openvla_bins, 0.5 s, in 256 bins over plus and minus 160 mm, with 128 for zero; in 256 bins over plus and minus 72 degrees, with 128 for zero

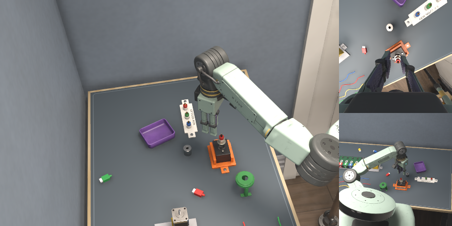R 126 36 1370, 7 67 74, 45 -68 58, 25. Base. Camera 1190, -8 -67 -74

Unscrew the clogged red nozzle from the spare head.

146 133 129 128 135 135 54 128 128 128
